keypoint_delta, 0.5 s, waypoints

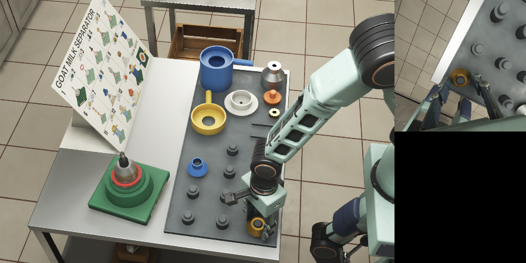R 137 1131 617, 1 100 0, -58 0 81, 55. Base. Camera 2028, -1 78 63, 100 2 0

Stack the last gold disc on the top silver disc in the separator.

R436434522496500503502499496 B500500500
